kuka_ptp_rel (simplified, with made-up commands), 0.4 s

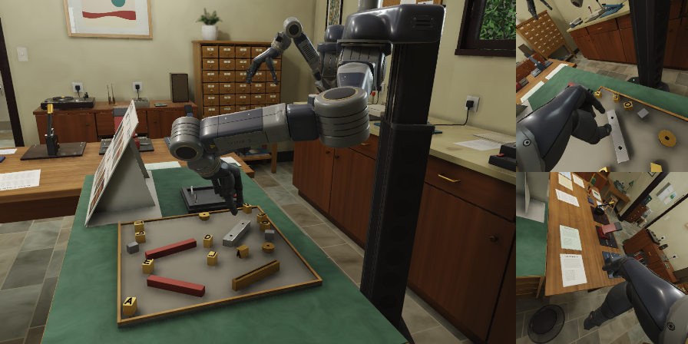R joints 93 72 -43 122 75 -108 27, 340 -400 312, 0 0 -100, 97 -26 0, 96, tips 15 -12 123, 21 106 124, 4 106 125, -13 107 122, -28 104 102. L joints 68 76 -98 71 118 -96 -96, 375 335 81, -24 -2 -97, 21 98 -7, 13, tips 15 -27 124, 15 -66 125, 6 -44 75, -9 -40 66, -21 -39 60. Torso joints 582. Base. Camera 297 1156 446, 3 -95 -32, -100 -4 2

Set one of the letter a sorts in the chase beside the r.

R: PTP_REL {A1 0.00, A2 -0.08, A3 -0.10, A4 0.06, A5 -0.10, A6 0.04, A7 0.01}
L: PTP_REL {A1 10.36, A2 -0.97, A3 -0.34, A4 -11.09, A5 5.35, A6 3.55, A7 19.08}
L: GRIP(13.5)
